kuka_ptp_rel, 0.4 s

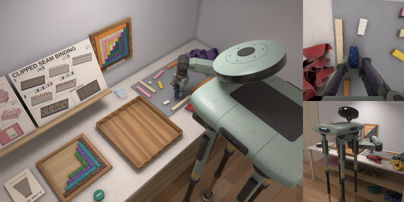R joints 87 92 -79 133 -81 97 -52, 549 -123 62, 0 0 -100, 99 14 0, 21. Torso joints 602. Base. Camera -213 710 1203, 52 -42 -74, -61 -79 2

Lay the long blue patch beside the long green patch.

PTP_REL {A1 -9.55, A2 6.64, A3 6.06, A4 0.40, A5 9.18, A6 -0.46, A7 21.81}
GRIP(10.8)
